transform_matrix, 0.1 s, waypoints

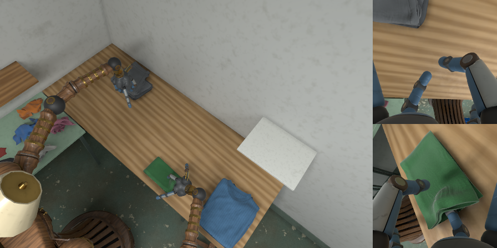R 687 -206 853, 0 77 -64, 1 -64 -77, 35, tips 0 -27 179, 146 0 158, 0 28 179, -146 0 158. L 918 417 1052, 12 -8 -99, 80 -58 14, 28, tips 0 24 179, 146 0 157, 0 -23 178, -146 0 158. Base. Camera 303 -539 2520, 41 28 -87, 65 -76 6
right matrix: 1.000 0.011 -0.003 0.687 0.009 -0.643 0.766 -0.206 0.006 -0.766 -0.643 0.853; gripper: 0.035; thumb: 0.000 -0.027 0.179; index: 0.146 0.000 0.158; middle: 0.000 0.028 0.179; ring: -0.146 0.000 0.158
left matrix: 0.584 0.803 0.118 0.918 0.812 -0.578 -0.079 0.417 0.005 0.142 -0.990 1.052; gripper: 0.028; thumb: 0.000 0.024 0.179; index: 0.146 0.000 0.157; middle: 0.000 -0.023 0.178; ring: -0.146 0.000 0.158
base: 0.000 0.000 0.000

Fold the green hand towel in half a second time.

right matrix: 1.000 0.011 -0.003 0.686 0.009 -0.643 0.766 -0.211 0.006 -0.766 -0.643 0.853; gripper: 0.036; thumb: 0.000 -0.028 0.179
left matrix: 0.576 0.808 0.121 0.918 0.817 -0.569 -0.089 0.417 -0.003 0.151 -0.989 1.052; thumb: 0.000 0.024 0.178; index: 0.147 0.000 0.157; middle: 0.000 -0.024 0.178
base: 0.001 0.000 0.000
